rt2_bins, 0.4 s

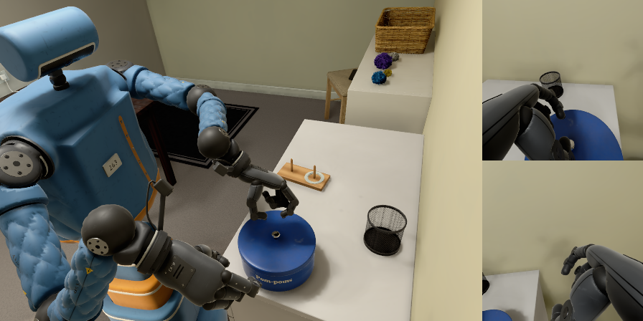R 571 -375 232, 40 47 -79, 78 -62 2, 29, tips 17 15 108, 27 78 109, 6 44 75, -13 40 67. L 601 -169 150, 14 -40 -90, -94 -35 1, 16, tips 18 -24 107, 26 -68 109, 6 -44 75, -13 -40 67. Camera 690 -665 703, -23 77 -60, 97 20 -12

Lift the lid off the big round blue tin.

0 128 128 128 128 128 128 177 128 128 128 128 128 128 128 128 128 128 128 128 130 126 89 128 128 128 212 128 128 128 128 128 128 128 128 128 128 128 128
